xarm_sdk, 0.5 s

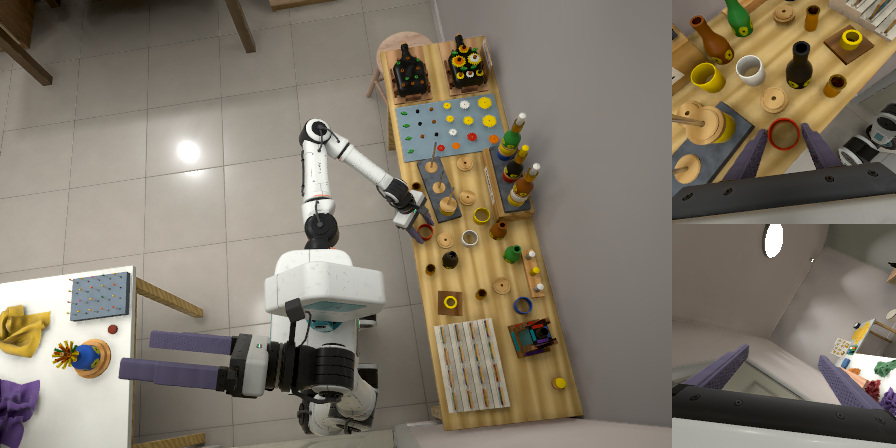R -105 -147 1023, -97 8 24, -20 36 -91, 128. L 365 344 29, 39 -23 -89, -52 -86 0, 64. Base. Camera 224 -209 1694, -10 33 -94, 99 0 -10
right.set_servo_cartesian([-105.3, -147.3, 1022.9, -75.2, -19.4, 80.1])
right.set_gripper_position(850)
left.set_servo_cartesian([364.5, 344.4, 28.5, -180.0, -26.9, -31.1])
left.set_gripper_position(427)
base.move(0.0, 0.0, 0.0)

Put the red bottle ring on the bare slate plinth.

right.set_servo_cartesian([-105.3, -147.2, 1022.9, -75.2, -19.4, 80.1])
left.set_servo_cartesian([364.8, 344.1, 38.5, -180.0, -26.9, -31.2])
left.set_gripper_position(289)
base.move(-0.1, 0.0, 0.0)
